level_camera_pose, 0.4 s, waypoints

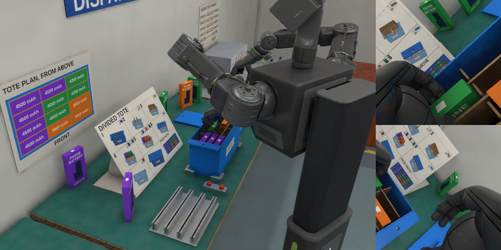R 240 535 1430, -1 100 0, -100 -1 7, 36, tips 12 15 105, 20 64 105, 5 64 106, -8 34 55, -18 32 50. L 114 687 1275, 2 100 -1, 91 -2 -41, 16, tips 13 -23 105, 20 -52 105, 6 -52 105, -8 -33 51, -17 -32 46. Base. Camera 839, 1 47 88, 100 -2 0
R560634607499600500400499507036t500500500i500500500m500500500r500500500l500500500 L528672569502600499591498459016t500500500i500500500m500500500r500500500l500500500 B500500500

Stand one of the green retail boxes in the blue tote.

R560634607500600500400500507036 L528672569502600499591498459020t500502500i500498500m500498500r500500501l500499500
